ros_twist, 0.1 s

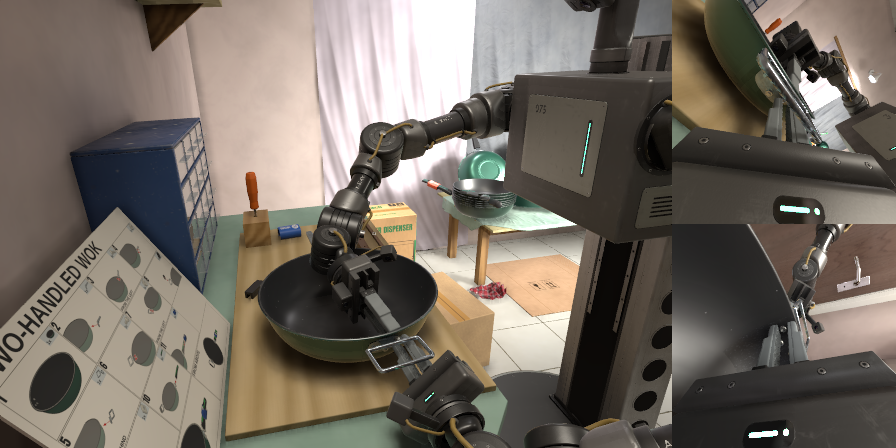R 541 214 85, -29 91 -28, 1 30 95, 12. L 527 243 73, 11 -99 8, -72 -2 69, 7. Base. Camera 699 729 475, -15 -92 -36, -98 18 -5

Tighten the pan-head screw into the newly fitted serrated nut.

right_twist: {linear: {x: 0.000, y: 0.000, z: 0.000}, angular: {x: 0.00, y: 0.00, z: 0.00}}
right_gripper: {position: 0.002}
left_twist: {linear: {x: 0.000, y: 0.000, z: 0.000}, angular: {x: 0.00, y: 0.00, z: 0.00}}
left_gripper: {position: 0.000}
cmd_vel: {linear: {x: 0.000, y: 0.000}, angular: {z: 0.00}}
